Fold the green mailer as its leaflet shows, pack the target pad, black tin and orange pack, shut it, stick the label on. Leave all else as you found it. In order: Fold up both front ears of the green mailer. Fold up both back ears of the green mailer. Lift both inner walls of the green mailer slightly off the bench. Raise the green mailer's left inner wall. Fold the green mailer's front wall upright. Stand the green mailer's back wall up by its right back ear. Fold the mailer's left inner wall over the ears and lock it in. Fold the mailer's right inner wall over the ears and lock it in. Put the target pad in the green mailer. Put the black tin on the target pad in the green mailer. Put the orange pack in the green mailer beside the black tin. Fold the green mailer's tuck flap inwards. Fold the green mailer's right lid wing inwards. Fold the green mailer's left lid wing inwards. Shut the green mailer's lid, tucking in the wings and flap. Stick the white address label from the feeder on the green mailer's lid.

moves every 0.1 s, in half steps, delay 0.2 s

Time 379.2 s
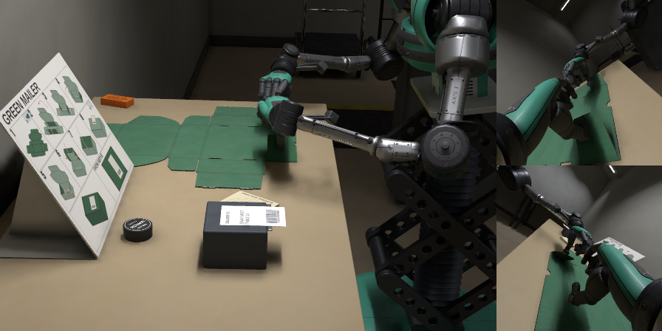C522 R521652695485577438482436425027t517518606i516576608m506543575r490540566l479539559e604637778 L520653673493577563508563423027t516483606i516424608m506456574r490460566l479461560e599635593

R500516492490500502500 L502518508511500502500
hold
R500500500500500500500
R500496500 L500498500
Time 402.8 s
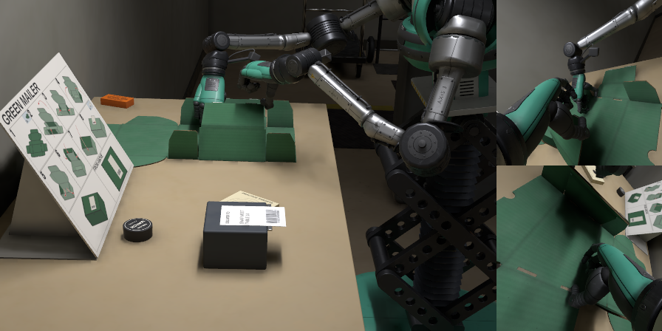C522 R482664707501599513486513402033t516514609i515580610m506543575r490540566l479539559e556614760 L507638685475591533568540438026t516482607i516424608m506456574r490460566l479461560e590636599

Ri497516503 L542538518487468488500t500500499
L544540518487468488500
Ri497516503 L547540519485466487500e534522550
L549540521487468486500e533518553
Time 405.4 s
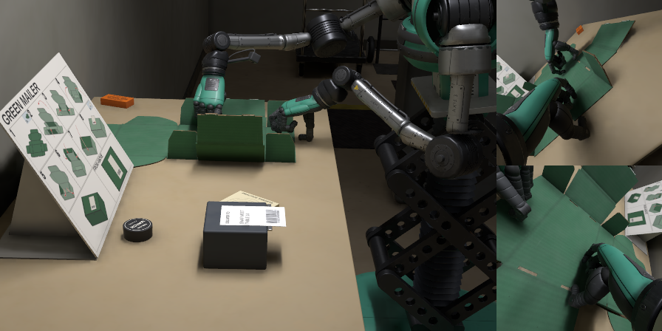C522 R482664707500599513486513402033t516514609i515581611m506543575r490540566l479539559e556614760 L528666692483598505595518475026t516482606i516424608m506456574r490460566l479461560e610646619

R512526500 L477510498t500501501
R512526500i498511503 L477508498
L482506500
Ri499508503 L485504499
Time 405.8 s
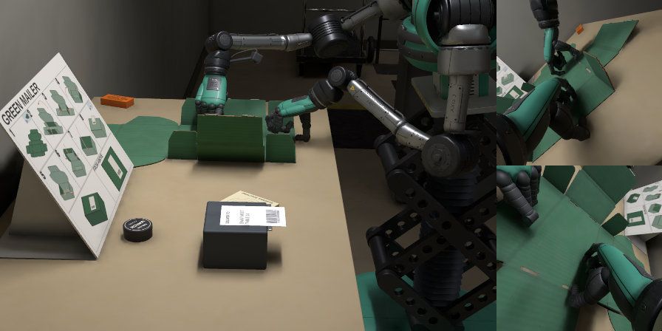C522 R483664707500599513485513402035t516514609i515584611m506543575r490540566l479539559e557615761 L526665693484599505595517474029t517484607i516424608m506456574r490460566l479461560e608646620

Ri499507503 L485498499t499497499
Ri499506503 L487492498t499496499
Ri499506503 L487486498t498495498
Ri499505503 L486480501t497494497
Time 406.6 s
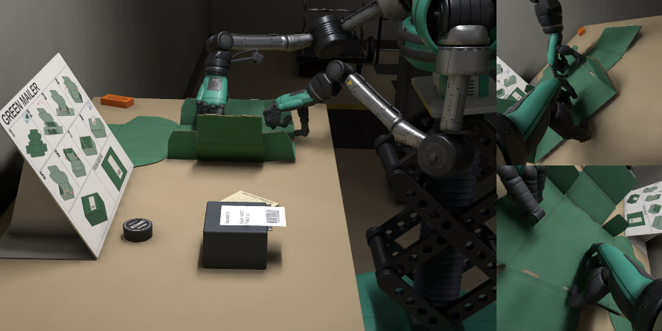C522 R483664706500599513485513402035t516514609i515584611m506543575r490540566l479539559e557615761 L524661693484599505595517474030t518486608i516424608m506456574r490460566l479461560e606646622

R505526505i500503503 L474466501t499499499e443492491
R503524506i500502503 L472464501t501503502e449494500
R501524506 L464466503t502504502e456494513
R500524508 L456470505e449488508
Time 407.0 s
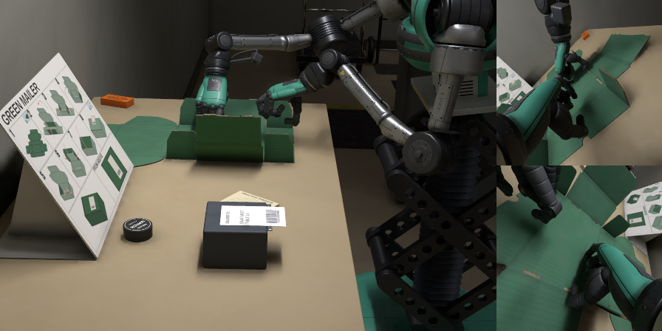C522 R483664706501599513485513402034t515514609i515582611m506543575r490540566l479539559e557615761 L519653693483598505595518475024t515479605i516424608m506456574r490460566l479461560e596645621

R500522508i500502503 L454478503e445484499
R498522509i499502503 L455486501t500501500e455486499
L472494501
Ri499502503 L488496502
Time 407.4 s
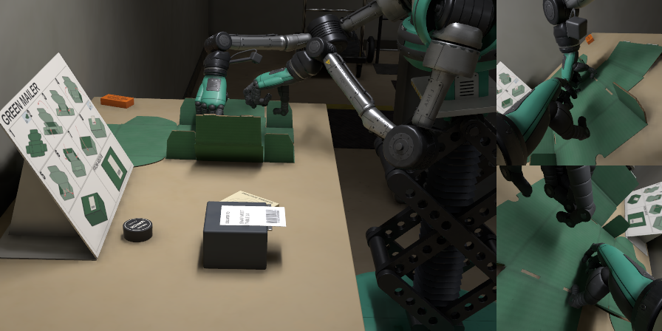C522 R483664706501599513486513402034t515514609i515582610m506543575r490540566l479539559e557615760 L511648693483598505595518475026t516482606i516424608m506456574r490460566l479461560e588643622

L496480501
Ri499501503 L502462500e477490498
L518460497501494504500e489494494
L531470492502486510500e511504494
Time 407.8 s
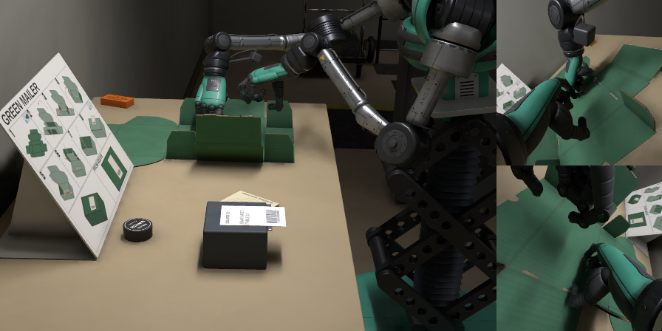C522 R483664706501599513486513402034t515514610i516582610m506543575r490540566l479539559e557615760 L509643693483598505595518475027t516482606i516424608m506456574r490460566l479461560e582641623

Ri498501503 L545482491502482512500
L547492491500482512500
L529498494500488508500
L508502498500496502500
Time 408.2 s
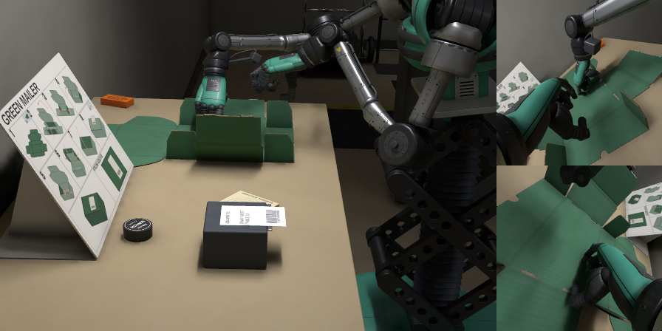C522 R483664706501599513486513402033t515514610i515581610m506543575r490540566l479539559e556615760 L518638691473596504595527486027t516482606i516424608m506456574r490460566l479461560e587643621

hold
Ri499501503 L496502501
L498506500
L507532503499504496500
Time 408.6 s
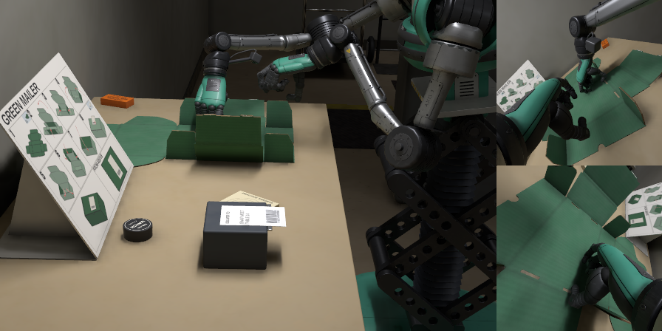C522 R483664706501599513486513402033t515514610i515581610m506543575r490540566l479539559e556615760 L519638691472596504595528488027t516482606i516424608m506456574r490460566l479461560e588643621

L517562505498510492500
L525586505498514490500
L530596506498516488500
Ri499501502 L525588503498514490500e528496464
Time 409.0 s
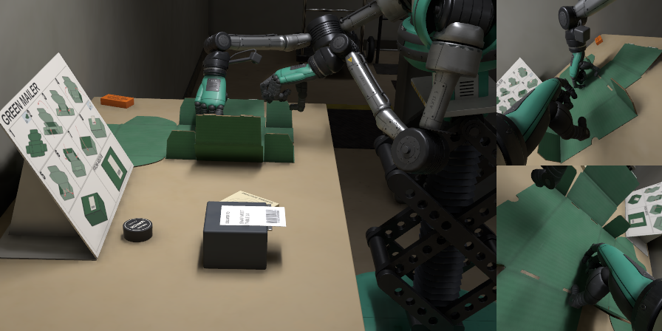C522 R483664706501599513486513402033t515514610i515581610m506543575r490540566l479539559e556615760 L523649691477597504595524482027t516482606i516424608m506456574r490460566l479461560e594644616

L515570501498510492500e515494473
R502522510 L504550501499506494500
R505522507i499500503 L496534503
R509522506 L488518502
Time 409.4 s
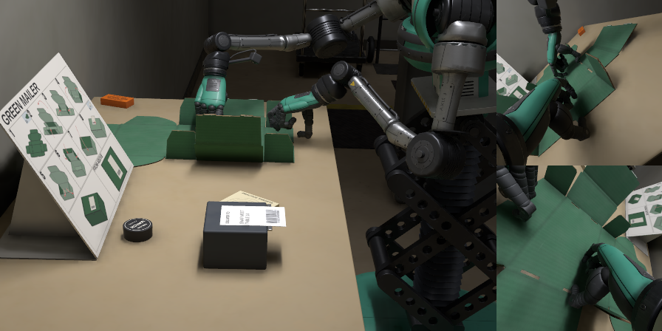C522 R483665706501599513486513402033t515514610i515581610m506543575r490540566l479539559e557615760 L527665692483598504595518474027t516482606i516424608m506456574r490460566l479461560e598643610

R511524506 L480514500500500500500
R511524506 L474514501
R511524506 L476512501t501501501
Ri499502503 L477510498t501499500
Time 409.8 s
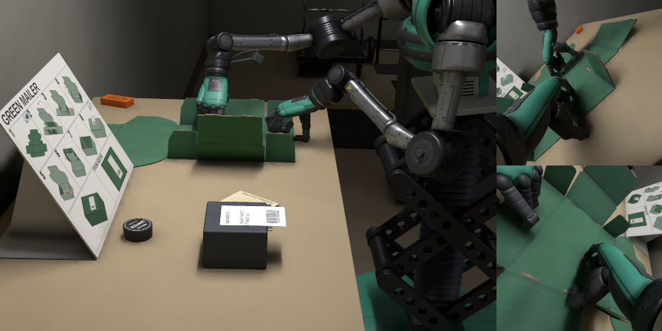C522 R484665706500599513485513402032t515514610i515579610m506543575r490540566l479539559e557616761 L525665692484599505595517473028t515483607i516424608m506456574r490460566l479461560e597643611

R505524505 L482510500t501497500
Ri498504503 Lt500496499
L485510499t500495499
Ri498505503 Lt499494499
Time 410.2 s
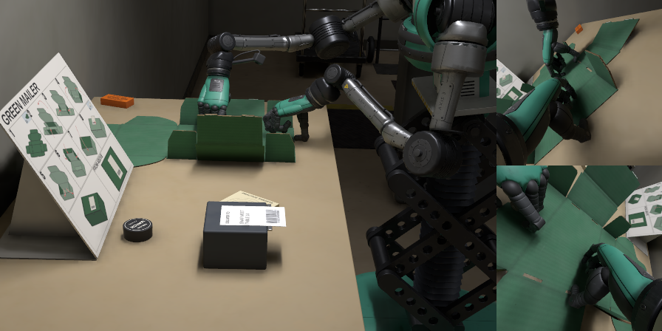C522 R484665706500599513485513402032t515514609i515578610m506543575r490540566l479539559e558616761 L525665692484599505595516473030t517486607i516424608m506456574r490460566l479461560e596643612

Ri498506503 Lt499493498
L486508501
Ri498506503 L486502501t499492498
R505524505i498507503 L486496501t498492498
L486488501t498492497
L486482501500498502500
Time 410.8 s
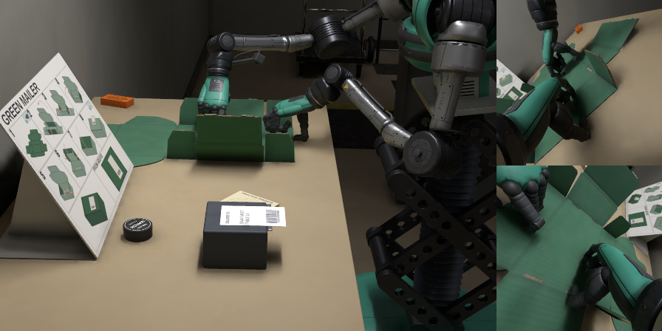C522 R484665706500599513485513402032t515514609i515579610m506543575r490540566l479539559e558616761 L524665692484599504595516473029t517484607i516424608m506456574r490460566l479461560e596643612

Ri498507503 L486480501
L486480501
L484480499t497494497
L484482499t497494496
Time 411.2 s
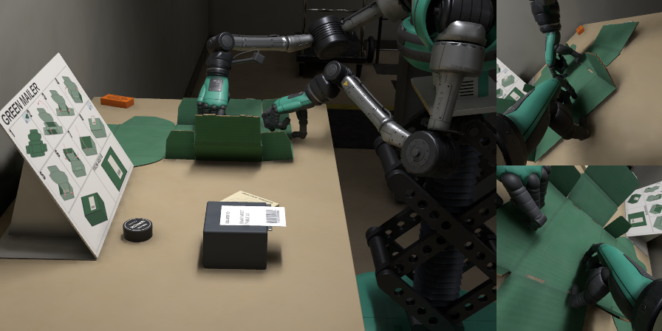C522 R484665706500599513485513402033t515514609i515580610m506543575r490540566l479539559e558616761 L524663692484599504595516474027t517482607i516424608m506456574r490460566l479461560e596643612

L484486499
hold
Ri498506504 Lt499498499
L498500500t501504502
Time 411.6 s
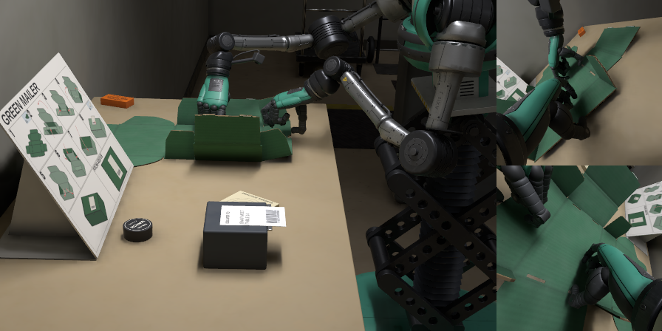C522 R484665706501599513485513402033t515514609i515580610m506543575r490540566l479539559e558616761 L522660692483598505595517474022t515478604i516424608m506456574r490460566l479461560e594643613

R507524505 Lt502505503
Ri498507504
L500500500
L500500502t500501500
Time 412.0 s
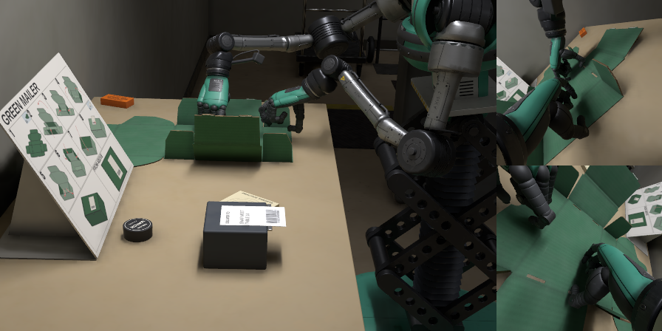C522 R484665706500599513485513402033t515514609i515580610m506543575r490540566l479539559e558616761 L522659692483598504595517474025t516481606i516424608m506456574r490460566l479461560e594643613

hold
hold
Ri498508504
hold
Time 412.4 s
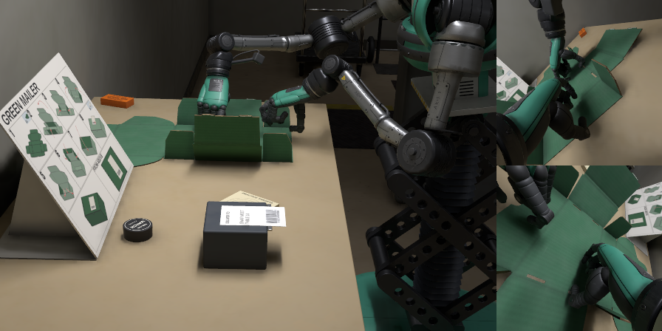C522 R484665706501599513485513402033t515514609i515580610m506543575r490540566l479539559e558616761 L522659693483599504595517474027t516482607i516424608m506456574r490460566l479461560e594643614

L503498493500508500500
L507496482502524502500
R507524507 L509496474502534502500
R509524513 L510494469502538502500
R509526517 L511494471502538500500
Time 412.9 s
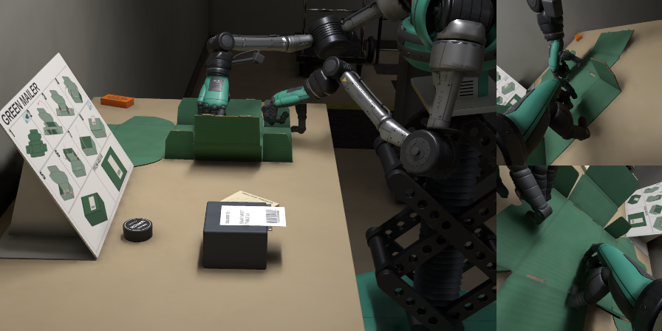C522 R484664706500599513485513402033t515514609i515581610m506543575r490540566l479539559e558616762 L524659690483598508590518460027t516482607i516424608m506456574r490460566l479461560e594640605

R508526521 L511496473504538499500e491454424
R508526521i499504504 L511498473504538501500
R509528523i499501504 L509498474502538502500
R507528523i500498504 L509500474502538502500
